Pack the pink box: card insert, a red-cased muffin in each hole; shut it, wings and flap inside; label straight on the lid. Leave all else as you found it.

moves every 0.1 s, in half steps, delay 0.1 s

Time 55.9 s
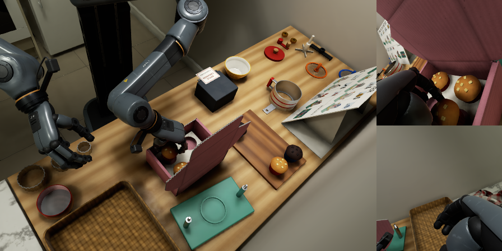C555 R458646331570571500500500400040t517519624i526575625m506575625r487540567e350599405 L511689356502600506401503488031t516488623i526425625m506457569r487459561e517624434

L502524501
L500522500
L500518500t500498500i500502500
Lt500501500i500499500
hold
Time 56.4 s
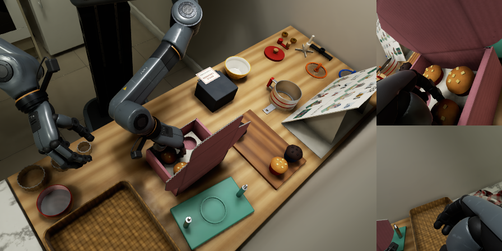C555 R458646331570571500500500400040t517519624i526575625m506575625r487540567e350599405 L511695356502600505401503488032t516489623i526424625m506457569r487459561e514626434

Lt500502500i500498500
Lt500503500i500498500
Lt500503500i500497500
Lt501505500i501492500m500500502r500501502
Lt501503500m500500504r500501504
Lt501500500m500500504r500501504
Li500499500m500500503r500500503
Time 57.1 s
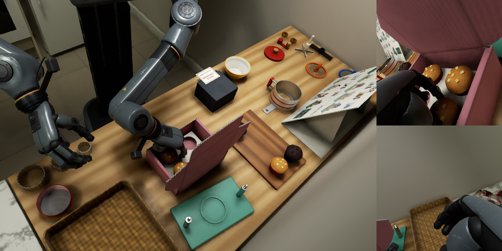C555 R458646331570571500501500400040t517519624i526575625m506575625r487540567e350599405 L511695356502600505401503488041t517494623i527415625m506457573r487460565e514626434

hold
Lm500500501r500500501
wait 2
L500466500
L502430501
L505412503e542454494
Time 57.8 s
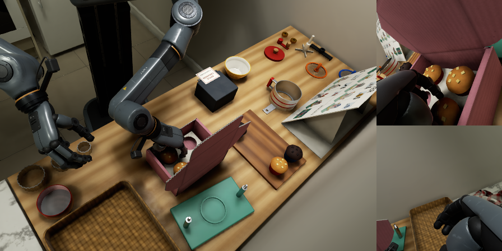C555 R458646331570571500501500400040t517519624i526575625m506575625r487540567e350599405 L511690356502600505401503488040t517492623i527415625m506457574r487460566e518623434

L509414508500504500500t500503500i500496500e549438494
L532430528502512501500t500506500i501494500e582442513
L559448553503522499500e615444537
L582468573503530499500e630454561
L591484584503534499500e627466583
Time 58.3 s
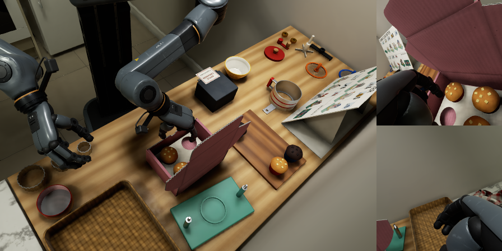C555 R458647331571571501501500400040t517519624i526575625m506575625r487540567e350599406 L520671364503600505400503500048t517497623i527410625m506457574r487460566e543609441

L594492586503536499500e616472597
L594492583503538499500e600468604
L599494572504542498500
L606494557504544498500
L613498531503548499500
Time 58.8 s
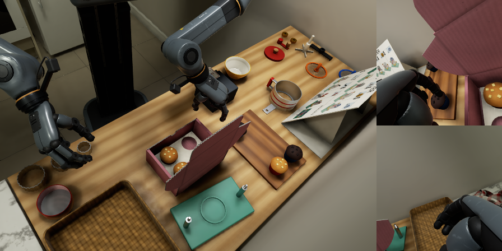C555 R458646331570571501501500400040t517519624i526575625m506575625r487540567e350599405 L546669385507600505407504536049t517498623i528410625m506457574r487460566e568600470

L618502503503552499500
L616508473501554498500
L608510444501554498500
L595512424501550498500
L588512409501546498500
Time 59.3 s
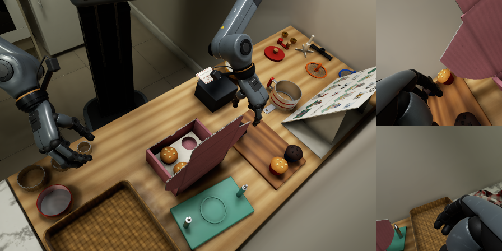C555 R458646331570571500501500400040t517519624i526575625m506575625r487540567e350599405 L576670380510599504435503576049t517498623i528410625m506457574r487460566e573599482

L584514404499544497500e481516435
L580514404498542499500e468516424
L568512415498536499500
L556512429498530499500
L544518443498524499500
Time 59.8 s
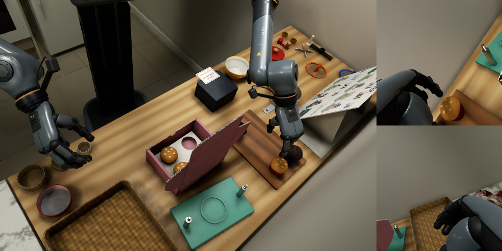C555 R458646331570571500500500400040t517519624i526575625m506575625r487540567e350599405 L597674357512599502468502595049t517498623i528410625m506457574r487460566e564604463

L525536462498514499500
L510546481498506499500
L501530491
hold
L498500499500500500500
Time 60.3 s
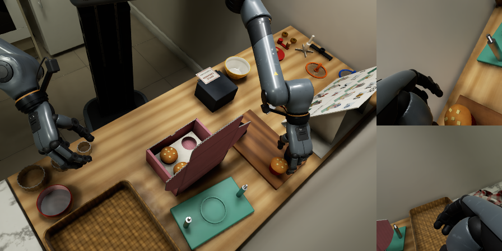C555 R458646331570571500500500400040t517519624i526575625m506575625r487540567e350599405 L603682351513599500478503597049t517498623i528410625m506457574r487460566e556612453

L500500500
hold
L498506499
L499522502
L501536503
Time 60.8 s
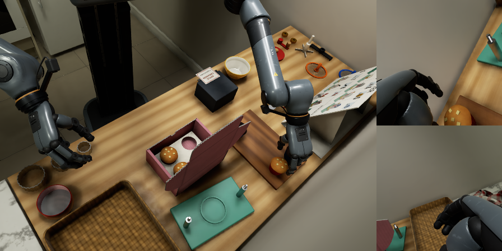C555 R458646331570571500501500400040t517519624i526575625m506575625r487540567e350599405 L603683350513599500478503597049t517498623i528410625m506457574r487460566e555613452

L501538503
L502530501
L502526501
L500522500
L498514499
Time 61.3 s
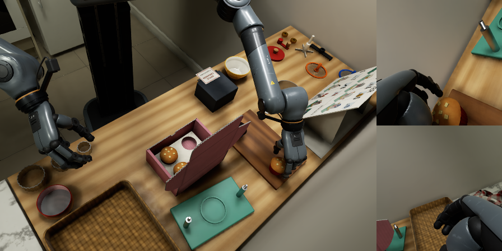C555 R458646331570571500500500400040t517519624i526575625m506575625r487540567e350599405 L603692351513599500478503598049t517498623i528410625m506457574r487460566e549619448

hold
hold
Lt500495500i500503500
Lt500490500i499509500
Lt500488500i499511500
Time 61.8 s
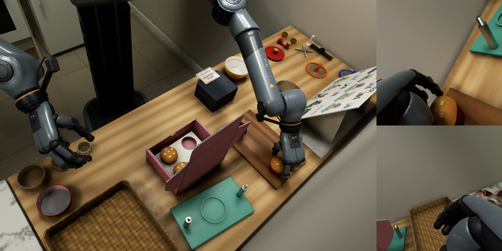C555 R458646331570571500501500400040t517519624i526575625m506575625r487540567e350599405 L603693351513599500478503597039t517492623i527415625m506457574r487460566e547619447

Lt500489500i499511500
Lt500498500i500502500
Lt500498500i500501500m500500498r500500498
Lt501497500i500502499m500500497r500500497
Li500503500m500500497
Lt501496500i500504500m500500497r500500497
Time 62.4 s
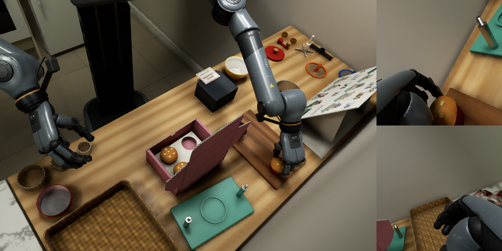C555 R458646331570571500501500400040t517519624i526575625m506575625r487540567e350599405 L603693351513599500478503597033t517487624i527420625m506457572r487460564e547619447

Lt500496500r500499498
Lr500499498
L500488500i500504500m500500499
L500458500
L501430503e559444538
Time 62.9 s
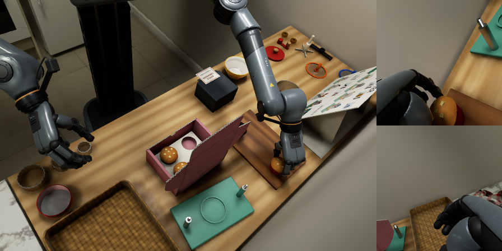C555 R458646331570571501501500400040t517519624i526575625m506575625r487540567e350599405 L603687351513599500478503597032t517487624i526421625m506457569r487459561e552617450

L497416508500498500500
L487420516500494500500
L469434530500486500500
L452456548501478503500t501495499i500504499
L438474562501472503500
